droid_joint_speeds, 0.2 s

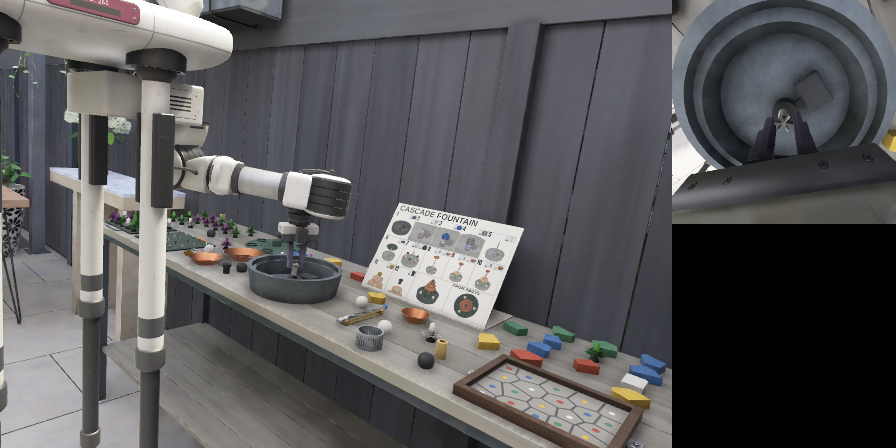R joints 66 87 -97 127 -96 86 -4, 622 -13 77, 0 0 -100, 91 -40 0, 24. Torso joints 690. Base. Camera -300 -1004 446, 73 67 -17, 69 -72 11

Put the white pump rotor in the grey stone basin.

[0.06, -0.03, -0.08, 0.00, -0.07, -0.04, -0.05, 0.81, 0.000, 0.000, 0.000, 0.00]
